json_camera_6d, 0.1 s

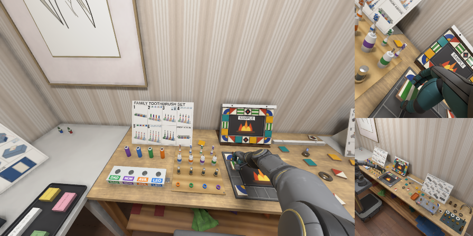R 304 243 614, -1 82 57, 8 -57 82, 39, tips 13 13 105, 18 65 106, 3 65 106. Base. Camera 615, 0 -83 -55
{"arm": {"position": [0.304, 0.243, 0.614], "rotation": [-0.997, -0.048, 0.058, 0.075, -0.572, 0.817], "gripper": 0.039, "thumb": [0.013, 0.013, 0.105], "index": [0.018, 0.065, 0.106], "middle": [0.003, 0.065, 0.106]}, "base": [0.000, 0.000, 0.000]}

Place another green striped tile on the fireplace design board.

{"arm": {"position": [0.307, 0.268, 0.627], "rotation": [-0.997, -0.039, 0.064, 0.075, -0.568, 0.820], "gripper": 0.024, "thumb": [0.014, 0.031, 0.101], "index": [0.017, 0.052, 0.103], "middle": [0.004, 0.059, 0.104]}, "base": [0.000, 0.000, 0.000]}
